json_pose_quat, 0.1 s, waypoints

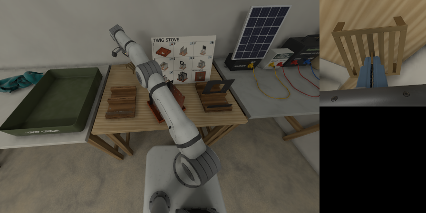R 742 338 94, 23 -22 -95, 72 70 1, 2. Base. Camera -3 150 564, 58 0 -81, 0 -100 0
{"arm": {"position": [0.742, 0.338, 0.094], "rotation": [0.150, 0.386, 0.908, -0.060], "gripper": 0.002}, "base": [0.000, 0.000, 0.000]}

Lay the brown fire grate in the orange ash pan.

{"arm": {"position": [0.741, 0.338, 0.096], "rotation": [0.155, 0.384, 0.908, -0.061], "gripper": 0.000}}
